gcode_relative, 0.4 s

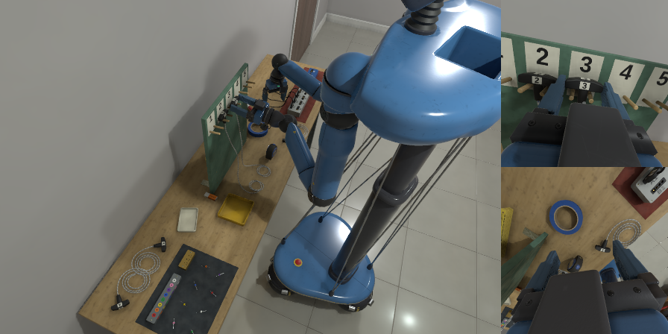R 594 -152 961, 5 1 -100, -37 -93 -3, 94. L 538 165 1161, 93 34 12, 34 -94 0, 64. Base. Camera -205 912 2044, 42 -47 -78, -73 -68 3

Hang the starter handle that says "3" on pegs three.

T2 G91 G1 X11.3 Y3.1 Z-8.0 A0.0 B-0.2 C0.1 S77.9
